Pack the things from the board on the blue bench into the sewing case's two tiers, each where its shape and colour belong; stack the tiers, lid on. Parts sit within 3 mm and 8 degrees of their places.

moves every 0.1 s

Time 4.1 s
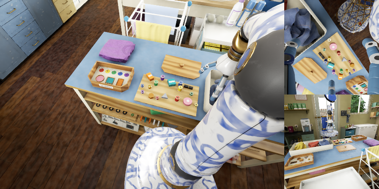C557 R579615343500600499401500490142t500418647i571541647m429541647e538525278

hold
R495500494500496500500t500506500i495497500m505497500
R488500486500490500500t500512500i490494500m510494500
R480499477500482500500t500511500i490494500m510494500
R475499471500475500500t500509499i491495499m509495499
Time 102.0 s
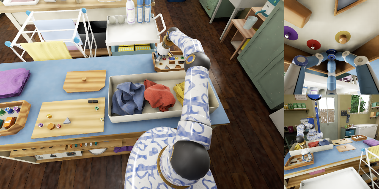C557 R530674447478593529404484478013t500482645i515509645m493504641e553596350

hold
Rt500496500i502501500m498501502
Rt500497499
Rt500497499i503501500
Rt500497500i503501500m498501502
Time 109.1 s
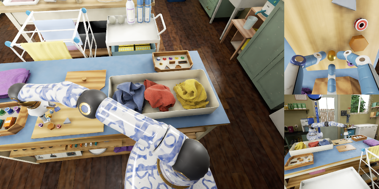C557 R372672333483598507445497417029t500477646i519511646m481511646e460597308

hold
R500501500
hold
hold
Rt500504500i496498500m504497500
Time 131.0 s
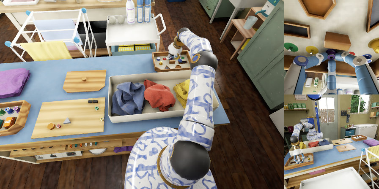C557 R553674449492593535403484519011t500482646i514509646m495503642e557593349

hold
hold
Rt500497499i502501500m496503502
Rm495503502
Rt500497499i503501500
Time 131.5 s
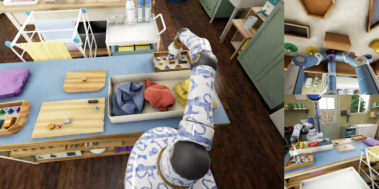C557 R553674449492593535403484519016t500479645i516509646m493505643e557593349

Rt500496500i503501500m495502502
Rm495502502
Rt500498501i501501500m494502502
hold
Rm495502502
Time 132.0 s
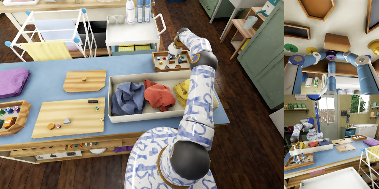C557 R553674449492593535403484519023t500476646i518511646m488507644e558593349

Rt500501500
Rm498502501
Rt500502500m500501500
Rt500500501m503500499
R500499500t500499500m505499498
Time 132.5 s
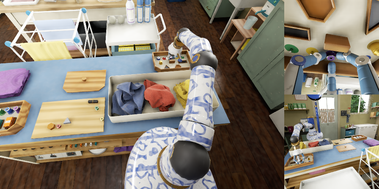C557 R553674449492593535403484519023t500477646i518511646m488508645e558593349

R500492500
R500486500m501499500
R500488499m500499501
Rt500499501i500500501m501498501
hold
Rm501499501
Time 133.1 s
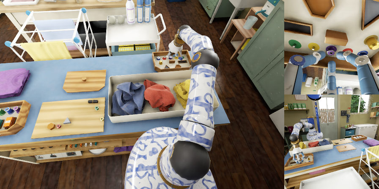C557 R553670449492593535403484519022t500475647i518511647m491506645e558590348

R500498500i503502500m488507502
R500488500t500497500i506503500m485508502
R500475500
R498459498500501500500
R493448495499502500500m497502500
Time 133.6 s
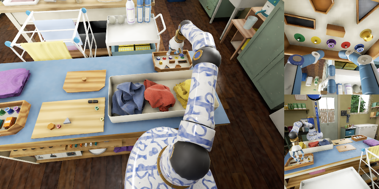C557 R552660448492593535403484520038t500472647i524513647m477513647e557585347

R483444488498503500500e495464488
R473448480497503499500e493459484
R463460472497504499500
R455473466497504500500
R450486462497504500500
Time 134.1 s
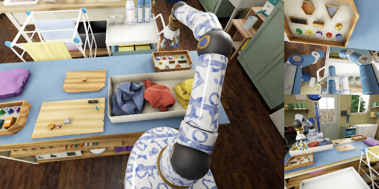C557 R537637438495594533405486527040t500472647i524514647m476514647e553563338

R449495461497504500500
R448499460496505500500
R448500460496505500500
R447501460496505500500
R447501461496505500500
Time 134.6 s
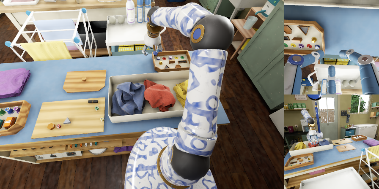C557 R514636419498596529407488535040t500472647i524514647m476514647e540549328

R448500462496505500500
R448499461496505500500
R449500461496505501500
R449500461496506501500
R449500461496506500500e477498493
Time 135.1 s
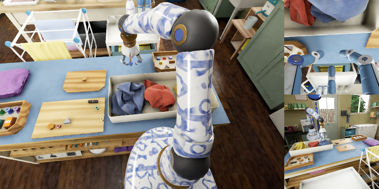C557 R484636397501597523411490545040t500472647i524514647m476514647e526543322

R448500461496506500500
R449500462496505500500
R448499462496505501500
R449500461496506501500
R449500461496506501500
